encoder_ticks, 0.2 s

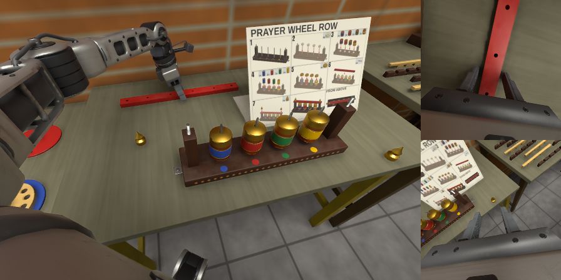R joints 91 93 -64 130 -95 71 32, 414 -339 1017, 70 10 -71, 15 -99 0, 43. L joints 79 40 -82 45 -85 74 -50, 608 347 776, 16 -21 -97, -80 -60 0, 52. Torso joints 297. Base. Head 22 49. Camera 112 30 1167, 61 25 -75, 38 -93 0
3086,3106,1316,3531,965,2861,2409,43,2945,2500,1114,2565,1080,2895,1481,52,297,0,0,2048,2300,2602

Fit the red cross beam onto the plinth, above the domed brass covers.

3086,3106,1316,3531,965,2861,2409,43,2945,2500,1114,2565,1080,2895,1481,12,297,0,0,2048,2302,2602
